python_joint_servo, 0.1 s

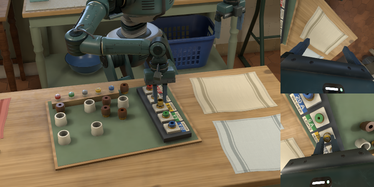R joints 75 54 -79 102 -106 89 76, 486 -276 900, 13 -6 -99, -48 -88 -1, 22. L joints 108 23 -91 87 -74 97 -116, 475 75 1072, 0 0 -100, 0 100 0, 110. Torso joints 372. Base. Camera 1544 -1116 1849, -67 48 -56, 59 81 -2
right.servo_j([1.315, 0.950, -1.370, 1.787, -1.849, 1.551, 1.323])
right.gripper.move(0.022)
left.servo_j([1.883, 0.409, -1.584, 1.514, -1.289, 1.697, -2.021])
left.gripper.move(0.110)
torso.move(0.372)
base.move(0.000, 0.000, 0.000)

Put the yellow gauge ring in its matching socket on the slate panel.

right.servo_j([1.303, 0.948, -1.376, 1.783, -1.859, 1.538, 1.324])
right.gripper.move(0.013)
